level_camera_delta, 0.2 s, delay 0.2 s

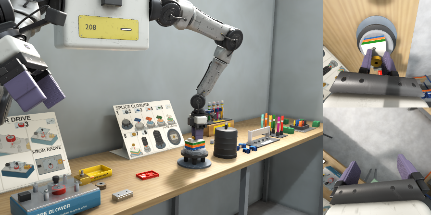R -199 65 516, 57 82 -7, 3 -10 -99, 94. L 180 361 1475, 0 100 0, 34 0 -94, 27. Base. Camera 502, 0 15 99, 100 -1 0

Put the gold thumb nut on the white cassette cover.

R500500500 L498500489500611500490 B500500500
